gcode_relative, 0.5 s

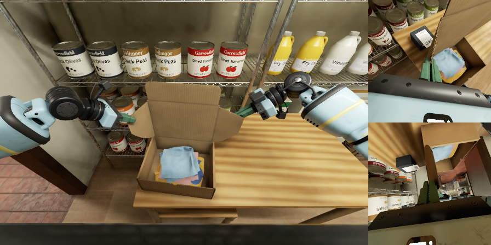R 520 -205 1074, 1 77 -64, -100 0 -1, 3. L 503 202 1072, 47 -53 -71, -75 -67 0, 3. Base. Head 0 44. Camera 103 0 1440, 72 0 -69, 0 -100 0

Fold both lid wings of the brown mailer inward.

T1 G91 G1 X3.6 Y-8.9 Z7.5 A0.0 B0.0 C0.0 S6.7
T2 G91 G1 X0.0 Y0.0 Z0.0 A0.0 B0.0 C0.0 S0.2
